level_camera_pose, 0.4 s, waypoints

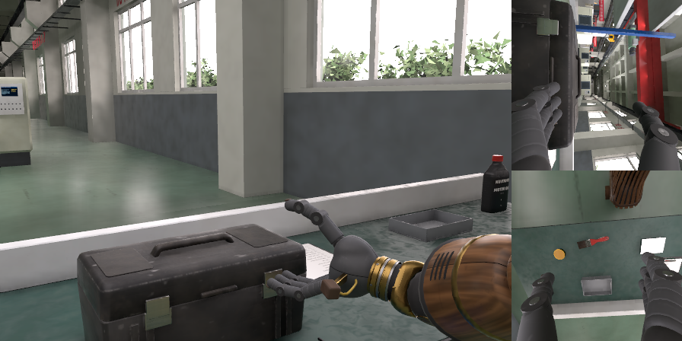R 793 -30 1200, 0 100 0, -86 0 -52, 126, tips 0 -75 145, 23 74 147, 0 74 147, -23 74 147. L 52 239 724, -81 -13 57, 13 -99 -4, 110, tips 0 65 145, 23 -62 147, 0 -62 147, -23 -62 147. Camera 469, 0 16 99, 100 1 0
R698492550500600500414500448126t500500500i500500500m500500500r500500500 L513560431419487557513401496110t500500500i500500500m500500500r500500500

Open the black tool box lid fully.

R698492550500600500415500448126 L499567430432488572509401492098t500497500i500507500m500507500r500507500
